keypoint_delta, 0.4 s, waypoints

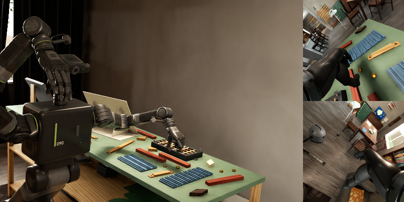R -286 209 1090, 0 100 0, 73 0 -68, 96, tips 15 -12 123, 21 106 124, 4 106 125, -13 107 122, -28 104 102. L 170 619 1789, 4 100 -4, -63 5 78, 30, tips 16 -13 114, 17 -72 107, 6 -43 74, -10 -40 66, -21 -39 60. Base. Camera 1572, 1 19 98, 100 -7 0

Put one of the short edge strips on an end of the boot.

R500500501500499499500499499t500500500 L452502416501498500484503513t500492493i500500500m500500499r500500500l500500500 B500500501
